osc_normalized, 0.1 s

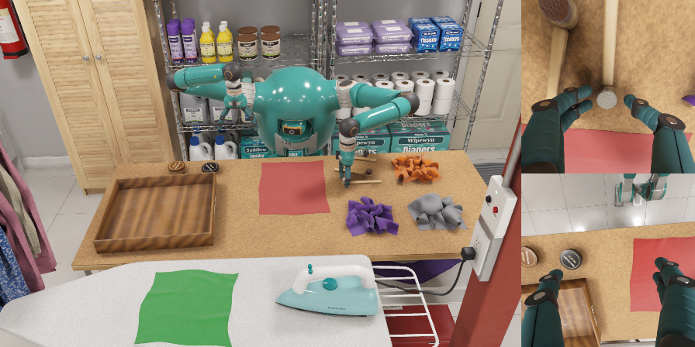R 370 -237 193, 0 0 -100, 0 100 0, 126, tips 0 -75 146, 12 74 147, -12 74 147. L 515 185 24, 0 0 -100, 100 2 0, 44, tips 0 31 146, 12 -30 147, -12 -30 147. Base. Camera 1967 -32 1102, -81 -6 -58, -4 100 -5

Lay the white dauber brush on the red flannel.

[0.000, 0.000, 0.000, 0.000, 0.000, 0.000, -1.00, 0.000, 0.000, 0.000, 0.000, 0.000, 0.000, 0.000, 0.000, 0.000, -0.001, -0.002, -0.004, 0.000, 0.000, 0.000, 0.31, 0.000, 0.000, 0.000, 0.000, 0.000, 0.000, 0.000, 0.000, 0.000, 0.000, 0.000, 0.000]
